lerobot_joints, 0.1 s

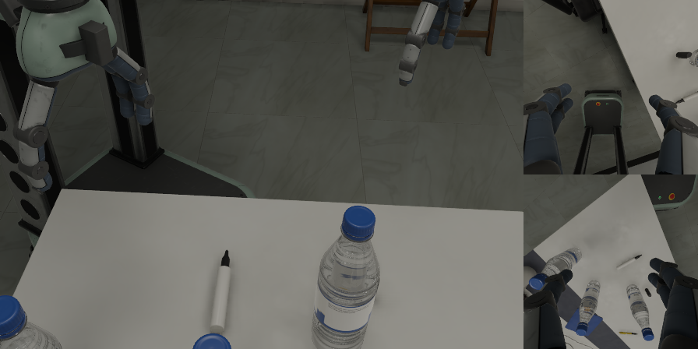R joints 37 100 107 0 -100 -126, 466 -482 273, 0 0 -100, 2 100 0, 110, tips 0 -64 146, 12 63 147, -12 63 147. L joints -20 94 236 2 -93 108, 668 -59 224, 0 -3 -100, -4 -100 3, 111, tips 0 65 146, 12 -63 147, -12 -63 147. Torso joints 683. Camera 830 -766 624, -38 63 -68, 85 52 1
{"right_j1.pos": 36.9, "right_j2.pos": 99.9, "right_j3.pos": 107.1, "right_j4.pos": 0.0, "right_j5.pos": -99.9, "right_j6.pos": -125.7, "right_grip.pos": 87, "right_thumb_x.pos": 0.0, "right_thumb_y.pos": -64.2, "right_thumb_z.pos": 146.0, "right_index_x.pos": 11.5, "right_index_y.pos": 62.6, "right_index_z.pos": 147.2, "right_middle_x.pos": -11.5, "right_middle_y.pos": 62.6, "right_middle_z.pos": 147.2, "left_j1.pos": -19.7, "left_j2.pos": 93.6, "left_j3.pos": 235.8, "left_j4.pos": 1.8, "left_j5.pos": -92.7, "left_j6.pos": 107.5, "left_grip.pos": 88, "left_thumb_x.pos": 0.0, "left_thumb_y.pos": 64.5, "left_thumb_z.pos": 145.9, "left_index_x.pos": 11.5, "left_index_y.pos": -63.1, "left_index_z.pos": 147.0, "left_middle_x.pos": -11.5, "left_middle_y.pos": -63.1, "left_middle_z.pos": 147.0, "t1.pos": 682.9}

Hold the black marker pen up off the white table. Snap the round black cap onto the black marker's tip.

{"right_j1.pos": 35.5, "right_j2.pos": 98.4, "right_j3.pos": 109.8, "right_j4.pos": 0.0, "right_j5.pos": -98.4, "right_j6.pos": -120.0, "right_grip.pos": 76, "right_thumb_x.pos": 0.0, "right_thumb_y.pos": -58.0, "right_thumb_z.pos": 145.5, "right_index_x.pos": 11.5, "right_index_y.pos": 52.4, "right_index_z.pos": 146.7, "right_middle_x.pos": -11.5, "right_middle_y.pos": 52.4, "right_middle_z.pos": 146.7, "left_j1.pos": -18.7, "left_j2.pos": 91.7, "left_j3.pos": 229.1, "left_j4.pos": 8.6, "left_j5.pos": -88.1, "left_j6.pos": 98.6, "left_grip.pos": 76, "left_thumb_x.pos": 0.0, "left_thumb_y.pos": 57.8, "left_thumb_z.pos": 145.4, "left_index_x.pos": 11.5, "left_index_y.pos": -52.4, "left_index_z.pos": 146.5, "left_middle_x.pos": -11.5, "left_middle_y.pos": -52.4, "left_middle_z.pos": 146.5, "t1.pos": 682.9}
